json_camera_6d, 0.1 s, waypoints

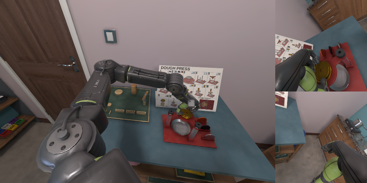R 497 292 150, 0 79 62, 77 -39 50, 96, tips 15 -12 123, 21 106 124, 4 106 125, -13 107 122, -28 104 102. L 255 116 551, -1 79 61, -98 12 -17, 29, tips 16 -17 107, 16 -77 108, 7 -45 62, -10 -43 56, -22 -41 51. Base. Head 51 38. Camera 574, 0 -79 -62
{"right": {"position": [0.497, 0.292, 0.150], "rotation": [-0.632, -0.479, 0.609, 0.775, -0.390, 0.498], "gripper": 0.096, "thumb": [0.015, -0.012, 0.123], "index": [0.021, 0.106, 0.124], "middle": [0.004, 0.106, 0.125], "ring": [-0.013, 0.107, 0.122], "little": [-0.028, 0.104, 0.102]}, "left": {"position": [0.255, 0.116, 0.551], "rotation": [0.204, 0.596, -0.777, -0.979, 0.119, -0.165], "gripper": 0.029, "thumb": [0.016, -0.017, 0.107], "index": [0.016, -0.077, 0.108], "middle": [0.007, -0.045, 0.062], "ring": [-0.010, -0.043, 0.056], "little": [-0.022, -0.041, 0.051]}, "base": [0.000, 0.000, 0.000], "head": [0.886, 0.665]}

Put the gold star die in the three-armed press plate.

{"right": {"position": [0.498, 0.292, 0.151], "rotation": [-0.632, -0.478, 0.610, 0.775, -0.390, 0.497], "gripper": 0.096, "thumb": [0.015, -0.012, 0.123], "index": [0.021, 0.106, 0.124], "middle": [0.004, 0.106, 0.125], "ring": [-0.013, 0.107, 0.122], "little": [-0.028, 0.104, 0.102]}, "left": {"position": [0.255, 0.117, 0.552], "rotation": [0.201, 0.602, -0.773, -0.980, 0.126, -0.156], "gripper": 0.028, "thumb": [0.016, -0.016, 0.107], "index": [0.016, -0.078, 0.108], "middle": [0.007, -0.044, 0.063], "ring": [-0.010, -0.043, 0.056], "little": [-0.021, -0.042, 0.050]}, "base": [0.000, 0.000, 0.000], "head": [0.879, 0.665]}
